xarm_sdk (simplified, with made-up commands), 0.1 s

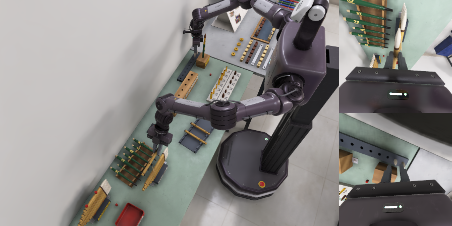R 570 -393 870, 0 0 -100, 24 -97 0, 22. L 581 441 973, 10 43 -90, -98 22 0, 12. Base. Camera 331 986 2220, 17 -52 -84, -96 -27 -3
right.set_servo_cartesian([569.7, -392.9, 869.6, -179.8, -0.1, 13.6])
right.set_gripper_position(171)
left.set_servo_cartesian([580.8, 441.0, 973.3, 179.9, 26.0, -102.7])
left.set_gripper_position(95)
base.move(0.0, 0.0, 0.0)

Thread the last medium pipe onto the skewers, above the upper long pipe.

right.set_servo_cartesian([569.6, -393.0, 869.6, -179.8, -0.1, 13.6])
left.set_servo_cartesian([579.0, 440.8, 973.4, 179.9, 26.0, -102.7])
left.set_gripper_position(2)
base.move(0.0, -0.1, 0.0)
